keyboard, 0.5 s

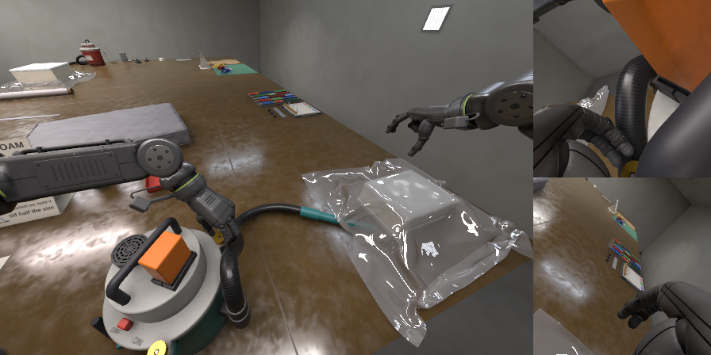R 344 221 408, -5 97 26, -19 -26 95, 72, tips 13 -3 104, 20 81 105, 5 81 105, -9 34 56, -18 33 50. L -105 357 219, 0 100 -1, -91 0 41, 31, tips 13 -18 104, 20 -61 105, 5 -61 105, -9 -34 55, -18 -33 50. Base. Head 0 40. Camera 573, 0 65 76, 100 0 0

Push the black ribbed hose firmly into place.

L> f1 q2 z2 index 0 -1 1
